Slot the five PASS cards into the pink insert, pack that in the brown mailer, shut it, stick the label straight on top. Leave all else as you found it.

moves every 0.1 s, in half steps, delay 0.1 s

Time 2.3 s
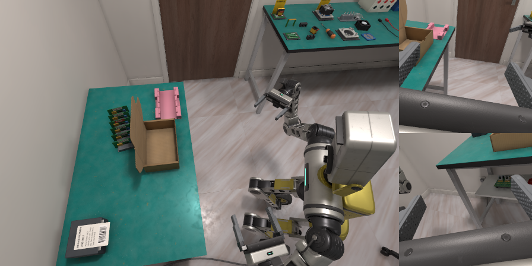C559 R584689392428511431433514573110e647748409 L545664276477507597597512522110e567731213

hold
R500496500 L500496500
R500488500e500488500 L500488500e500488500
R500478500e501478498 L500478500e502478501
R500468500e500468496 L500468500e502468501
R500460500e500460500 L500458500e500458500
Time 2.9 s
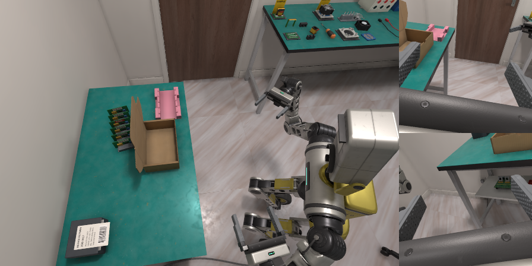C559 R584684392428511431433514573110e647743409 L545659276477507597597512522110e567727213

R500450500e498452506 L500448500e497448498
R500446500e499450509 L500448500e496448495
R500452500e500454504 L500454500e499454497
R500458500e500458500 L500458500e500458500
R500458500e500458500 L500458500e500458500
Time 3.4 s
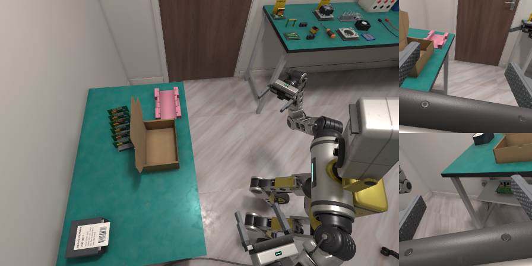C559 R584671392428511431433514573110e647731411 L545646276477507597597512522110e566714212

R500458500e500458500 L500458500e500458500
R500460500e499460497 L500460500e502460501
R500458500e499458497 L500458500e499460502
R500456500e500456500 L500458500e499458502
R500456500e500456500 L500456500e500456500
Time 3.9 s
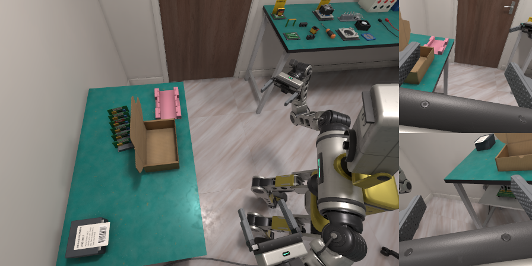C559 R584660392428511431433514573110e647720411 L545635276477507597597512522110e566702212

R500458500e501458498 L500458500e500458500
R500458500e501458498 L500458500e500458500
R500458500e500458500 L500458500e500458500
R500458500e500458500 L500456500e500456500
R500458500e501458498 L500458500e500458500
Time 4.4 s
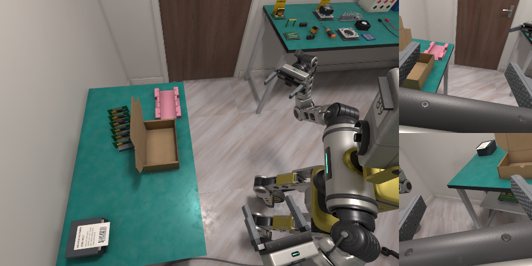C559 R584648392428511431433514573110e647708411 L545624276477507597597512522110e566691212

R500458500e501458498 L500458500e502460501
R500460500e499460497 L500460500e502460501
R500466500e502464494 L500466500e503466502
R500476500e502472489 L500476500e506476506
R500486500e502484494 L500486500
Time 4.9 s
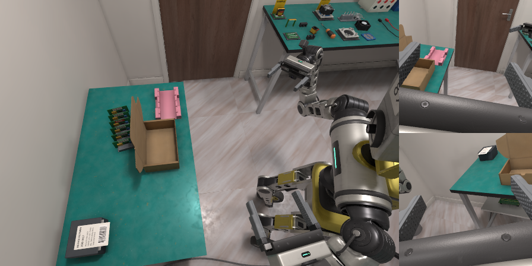C559 R584639392428511431433514573110e647698409 L545614276477507597597512522110e567681213

hold
hold
hold
B507500505
B518500515
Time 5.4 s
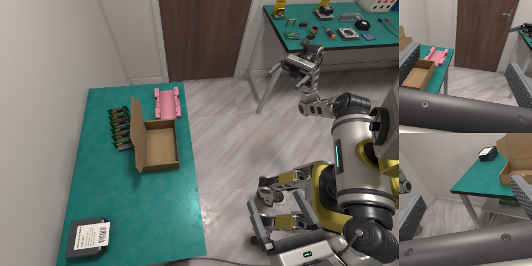C559 R584638392428511431433514572110e646698409 L545613276477507597597512522110e566681213

B531501525
B543501534
R497500498 B553502542
L498502499 B560503548
B564503551
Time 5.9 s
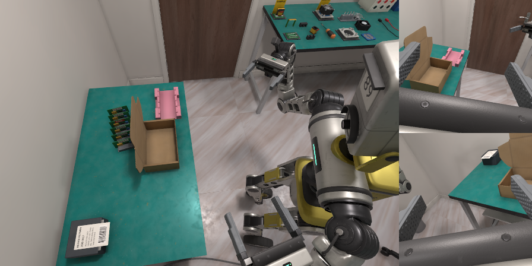C559 R544638388440511421422514561110e610697414 L524614267462507592592512537110e556681209

L499500497 B565503552
B564503552
B559503548
B553502543
B543502535
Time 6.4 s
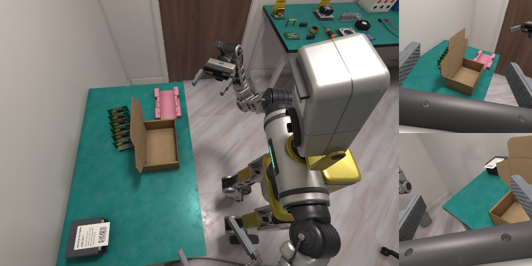C559 R503638377453511412413514548110e558697413 L502614254448507585585512551110e543681202

B532501527
L502498501 B520500516
R505498503
hold
hold
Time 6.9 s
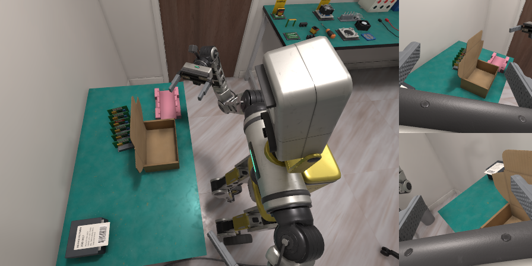C559 R491638372458511410411514543110e543697411 L496613250443507582582512556110e539681199

hold
hold
hold
hold
R481514514505506496460 L478512512499494494460
R462530530508512491460 L453526525498488489460
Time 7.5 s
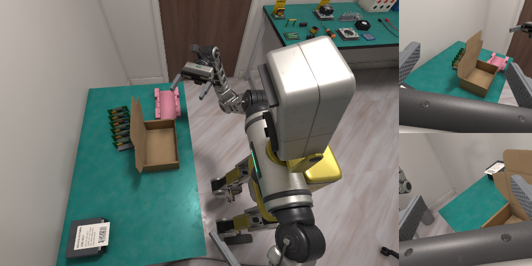C559 R491639372458511410411514544110e544697411 L496614250443507582582512556110e540680199

R444544547514518485460 L432538540495482485460
R433554557518524483460 L418546548495478482460
R426560565519526481461 L415552555494474480466e479480496
R425560566519526481500 L419556560494474480500e467480503
R425560566519526481500 L430560567494474480500e454484516
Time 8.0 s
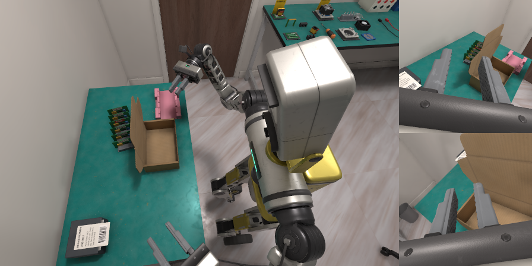C559 R474652386445530422424519562022e545693417 L476625262431521569571503570036e536677198

R427560567519528481500 L438564572494476480500
R427560567519528481500 L447566576493476481500
R427560567521528482500 L454570577493476481500
R427558567521526482500 L468576577494474480500
R428558568519526481500 L484580578495472478500
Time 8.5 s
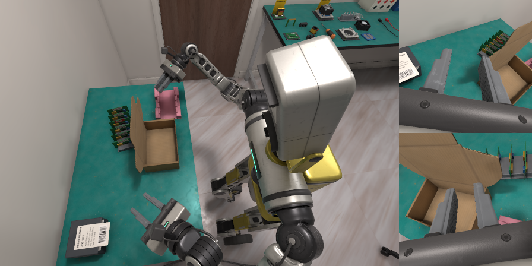C559 R455668404436553444444518581022e543684424 L461643281423538552554496584036e520677210

R428558568519528481500 L501584574495472478500
R428556566519528481500e464466515 L512586571493472477500
R425554555521526482500e452468508 L513586570492472476500e457500572
R421554542520526484500e443472497 L510584570492472476500e453474560
R416554528518528483500e428478483 L508582566493472477500e452460557
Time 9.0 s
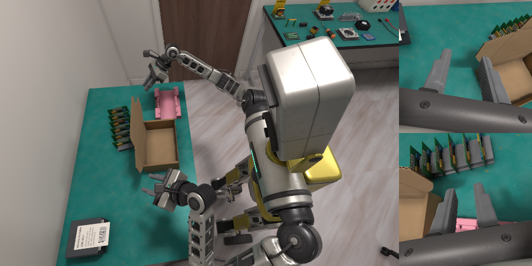C559 R436684420437572470467510594022e533675427 L462665301423557528530493595036e508678230

R416552513518526483500e418488469 L504580564494472475500e454458565
R427540503516520486500 L503576566493472474500e457456575
R446526499510514492500 L504574569493472474500e463454585
R471512498505508496500 L506570570494470475500e469454590
R490504496503504499500 L507564568493472477500e478458590
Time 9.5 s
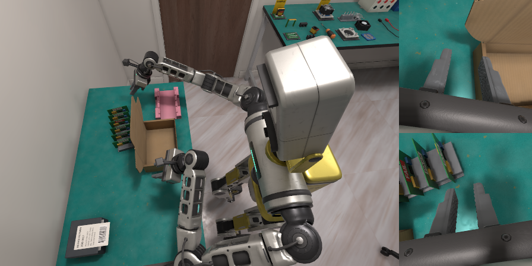C559 R418695423443582491485501599022e517673420 L463686319433574504502496600036e497666250

L506550558496478481500e488466575
L505536541497484486500e495476556
R498498499 L502520520e499488528
L500508507499498497500
hold
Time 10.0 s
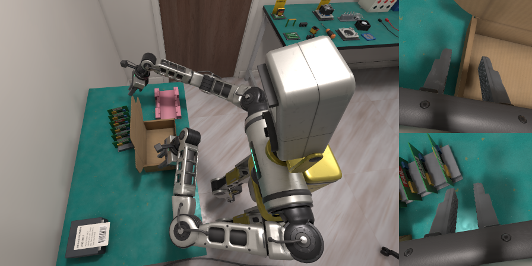C559 R417695423443582492486500599022e517673419 L464696330443582491486500599036e495661263

hold
L498518503e498496499
L496538507e497492501
L496548507e497490501
L498548506e499492502
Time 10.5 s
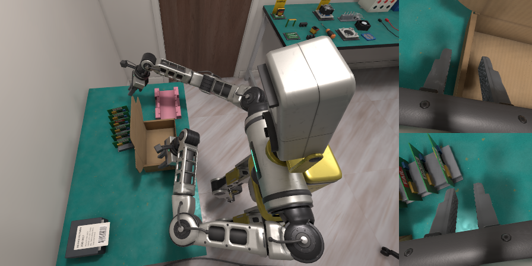C559 R417695423443582492486500599022e516673419 L464702331443582491486500599036e495659263

L501544503e502504501
L500536500e503510499
L500522500
hold
hold
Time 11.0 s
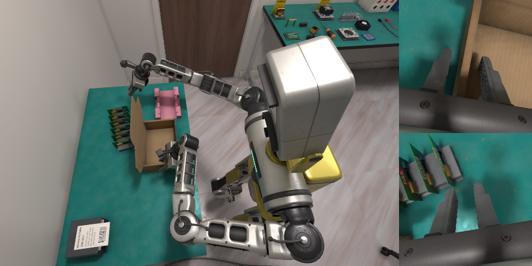C559 R417695423443582492486500599022e516673419 L463711331443582492486500599036e495660264

L500500500500500500497
hold
L500500500500500500497
hold
L500500500500500500497
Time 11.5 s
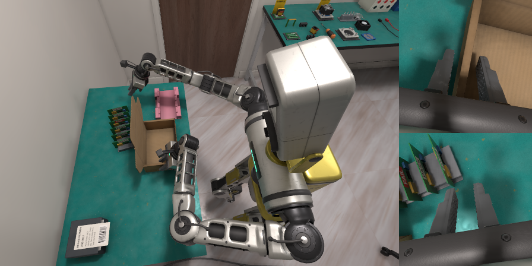C559 R417695423443582492486500599022e516673419 L463711331443582492486500599030e495660264

hold
L500500500500500500497
hold
L500500500500500500497
hold
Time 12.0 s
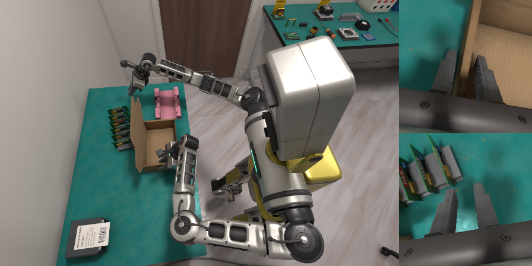C559 R417695423443582492486500599022e516673419 L464711331443582492486500599021e495660264

L500500500500500500497
hold
L500500500500500500497
hold
L500500500500500500497
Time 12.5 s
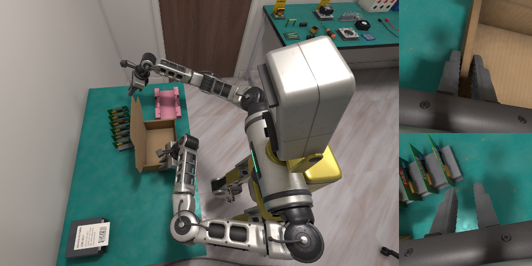C559 R417695423443582492486500599022e516673419 L464711331443582492486500599015e495660264

hold
L500500500500500500497
hold
hold
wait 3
L500500496
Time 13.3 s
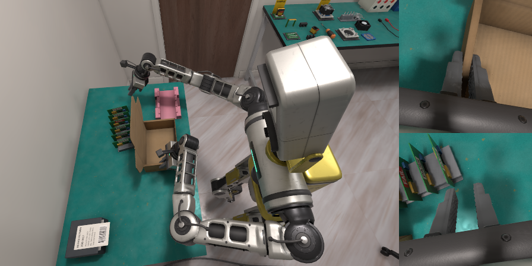C559 R417695423443582492486500599022e516673419 L464711331443582492486500599010e495660264

L503500476
L508500450
L510500424
R500500496 L513500409
R502502475500498500500 L514500403
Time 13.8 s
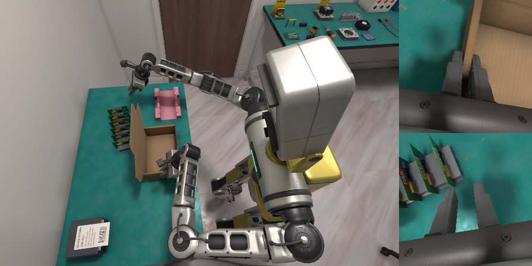C559 R417695422443582492486500599022e517673419 L466711314443582492486500599010e495660249

R503506447500494500500 L515500401
R505512418500492500500 L514500400
R507514398500490500500 L514500400
R508514389500488500500 L514500403
R507512388500488500500e489528469 L515500405
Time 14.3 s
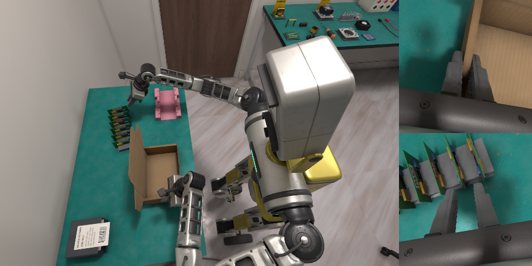C559 R419697401444582488478500598022e517678416 L470710290443582492486500599010e502659223

R507514388500490500500 L511500422
R507516388498490499500 L507500443
R507516391498488499500 L504500472e514488474
R506512397500488500500 L501500491500500500522
R506510416500492500500
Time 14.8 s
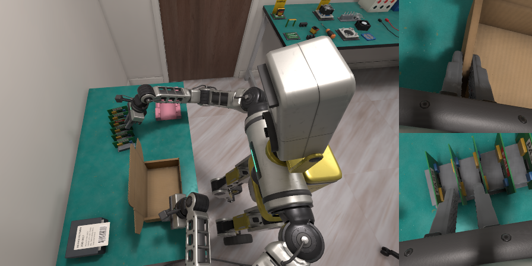C559 R421701372446582482469500595022e512684407 L471710278443582492486500599012e509656211

R503508438500494500500
R501504468
L500498500
R500500500 L500484500
L500466500
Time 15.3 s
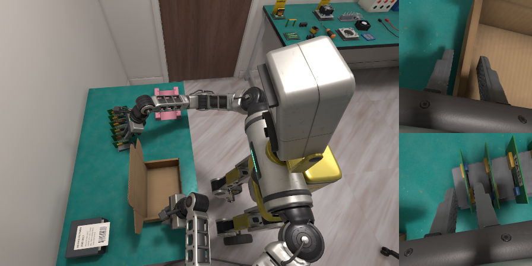C559 R421702363446582481466500594022e510685403 L471709278443582492486500599032e509655211

L500452500
L500444500
L500450500
L500462500
L500480500
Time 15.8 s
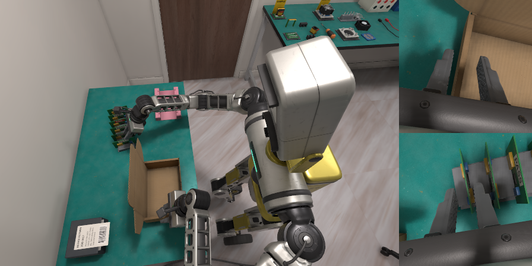C559 R421702363446582481466500594022e510685403 L472697278443582492486500599032e508650210

hold
hold
hold
R500522500
R500542500
R501550498
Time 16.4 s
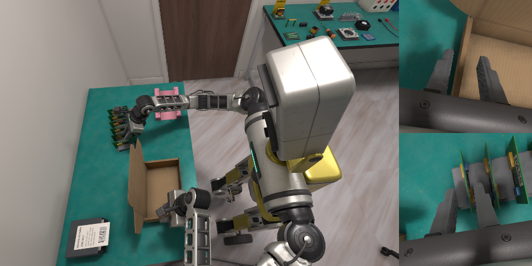C559 R421705364446582481466500594022e512687403 L472696278443582492486500599032e508649210

R499540497
R500524500
hold
hold
R500500500500500500478
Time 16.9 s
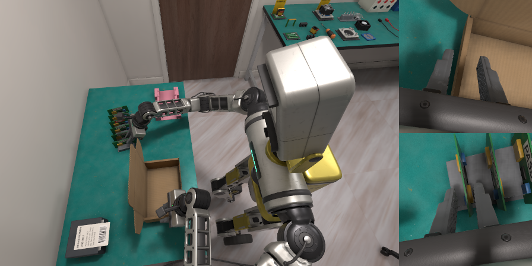C559 R421712363446582481466500594022e513688403 L472696278443582492486500599032e508649210

hold
hold
hold
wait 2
R501496498
R503476499
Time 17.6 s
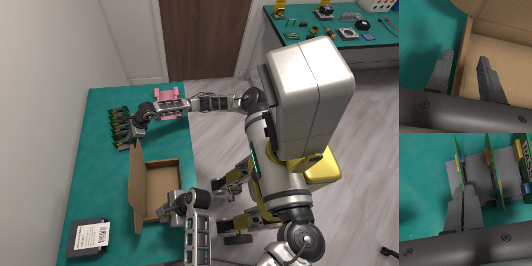C559 R421712363446582481466500594001e513688403 L472696278443582492486500599032e508649210

R505452503e492492502
R520434517
R540430535498502499500
R553436559499504497500
R556448576501506498500
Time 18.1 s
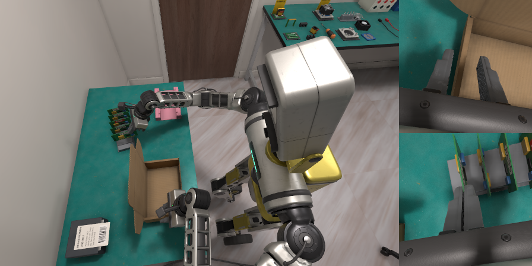C559 R429696371446582481468500595001e515684410 L472696278443582492486500599032e508649210

R552470590501506498500
R548492599500506496500e565482558
R545506604500506496500e571484552
R544514606502508497500e574482547
R544514606502508497500e571480540
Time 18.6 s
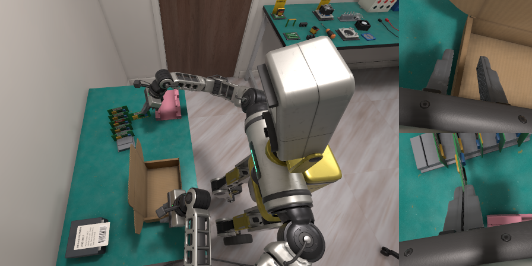C559 R442694396447584485473500596001e533679425 L471696278443582492486500599032e508649210

R545512604500510496500e568484531
R545510604500510496500e562488522
R545508604502508497500e554496513
R544508606502508497500e546502506
R544512606500508496500e539506501
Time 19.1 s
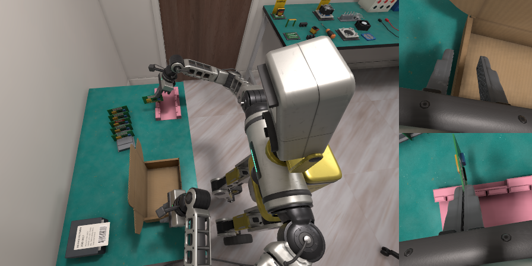C559 R454696424449585490481500598001e548677430 L472696278443582492486500599032e508649210

R544516603500508496500
R542516598502506497500
R535514579
R526512557501504498500
R514508530
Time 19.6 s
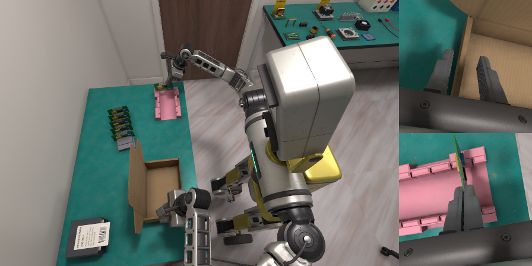C559 R463700447450586492485500599001e555677430 L472696278443582492486500599032e508649210

hold
hold
hold
R498508499
R498516499
R500522500
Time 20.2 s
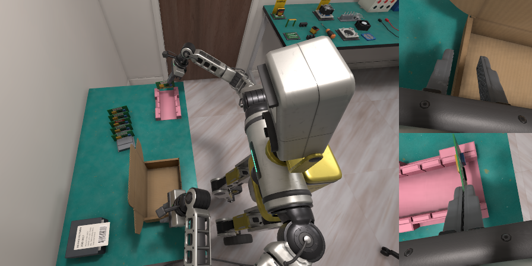C559 R464702448451587493486500599001e555678430 L472696278443582492486500599032e508649210

R500524500
R498518499
R496512500500500504500
R500516500498500511500
R504524500498500515500
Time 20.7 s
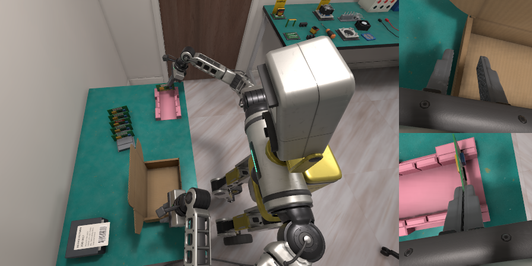C559 R463706448449586493486500599001e557681428 L472696278443582492486500599032e508649210

R506530502500500512500
R503530499
R500518500499500502500
R500506500
hold
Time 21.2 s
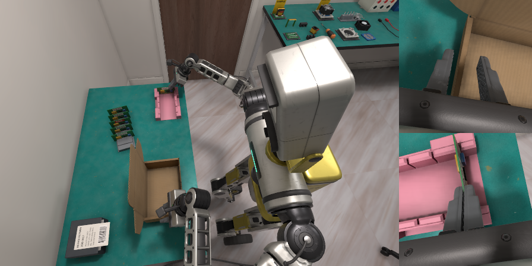C559 R464712448443582492486500599001e560685425 L472696278443582492486500599032e508649210

hold
hold
R500500500500500500520
hold
hold
hold
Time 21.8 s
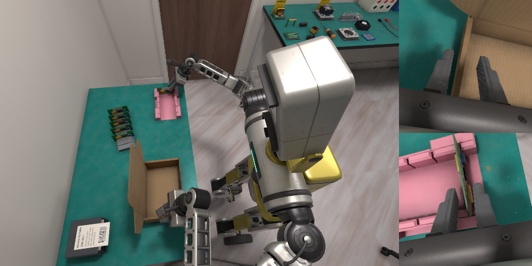C559 R464712448443582492486500599020e560685425 L472696278443582492486500599032e508649210

R500496500
R499474497
R492452490
R473444464500496500500e476484511
R455452433500494500500e463486510
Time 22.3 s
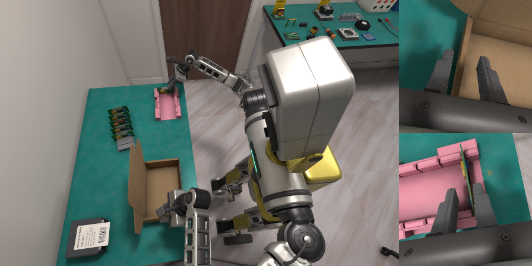C559 R462705445443582491485500599020e557683427 L472696278443582492486500599032e508649210

R443468414500494500500
R443486407500492500500
R442498404500492500500
R443506403500492500500e448500493
R442506402500492500500e441506484
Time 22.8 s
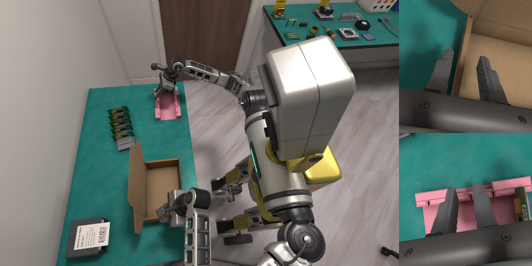C559 R447701421444582488479500598020e545680427 L472696278443582492486500599032e508649210

R442504402499492502500e436510478
R440500403499492502500e431512471
R440498403499492502500e427514461
R440498403500492500500e426514453
R443504403500492500500e427516447
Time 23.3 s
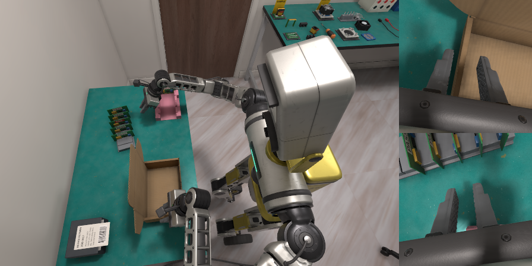C559 R430701392445582484471500596020e526683419 L472696278443582492486500599032e508649210

R444506405500492500500
R446508409499494502500
R454506426499494502500
R468506446
R484502473
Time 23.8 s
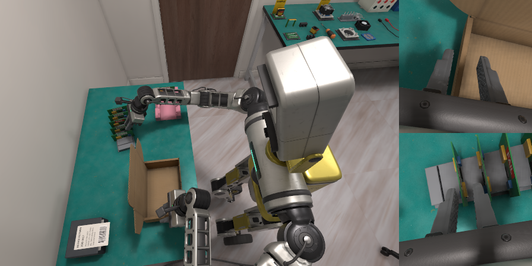C559 R418703374446582481467500594020e512685405 L471696278443582492486500599032e508649210

hold
hold
R500500500
R500504500
R500520500
R501536503
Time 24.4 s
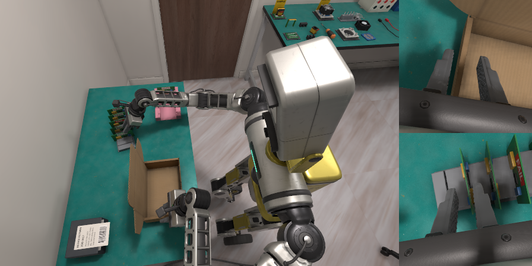C559 R418703373446582481467500594020e512685405 L472696278443582492486500599032e508649210

R500542500
R500538500
R500522500
R500508500
hold
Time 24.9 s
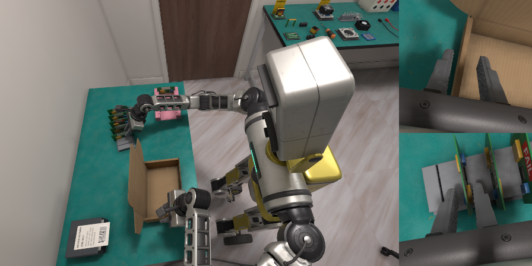C559 R418712373446582481467500594020e514687404 L472696278443582492486500599032e508649210

R500500500500500500479
hold
hold
hold
hold
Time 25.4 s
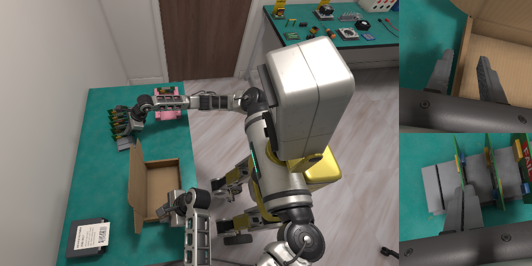C559 R418712373446582481467500594000e514688404 L472696278443582492486500599032e508649210

hold
R501496498
R503476499
R507454504
R524440518498500499500e503486518
R544436532e520488532
R561440550501502498500
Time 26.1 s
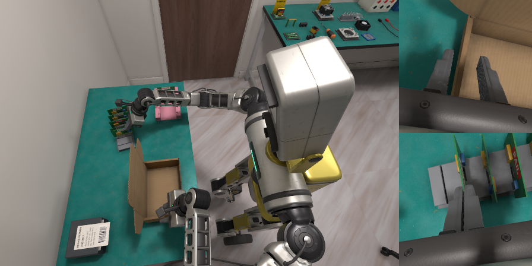C559 R424699377446582481467500594000e515685408 L471696278443582492486500599032e508649210

R566448563501504498500
R568466576500506496500
R567484585500508496500
R563502592500510496500e574488547
R559514594500510496500e575492538
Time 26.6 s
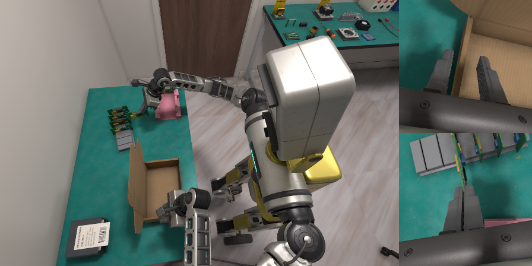C559 R440693397447583485473500596000e531680423 L472696278443582492486500599032e508649210

R559520594502510494500e575494531
R558520596503510495500e572496522
R556516595502510497500e566502511
R556516595500510496500e559506504 L500500500
R556516595500510496500e552510500
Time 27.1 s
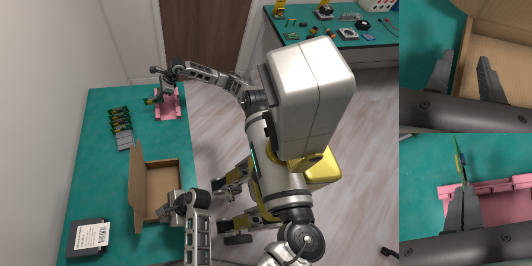C559 R455697421449585490481500598000e549680428 L472696278443582492486500599032e508649210

R554516591500508496500e544510497
R543516574502506497500
R530512554502504497500
R515508528501504498500
R505502510
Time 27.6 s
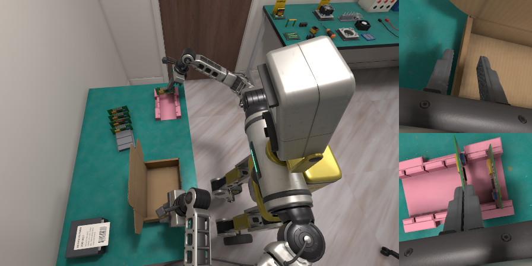C559 R465700438450587493486500599000e557681427 L471696278443582492486500599032e508649210

hold
hold
R498508499
R498518499500498500500
R500524500
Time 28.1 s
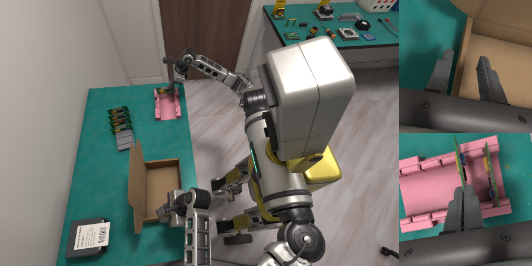C559 R465702438451587493486500599000e557682427 L471696278443582492486500599032e508649210

R500524500
R498518499
R496512500500500504500
R500516500498500511500
R504524500498500515500
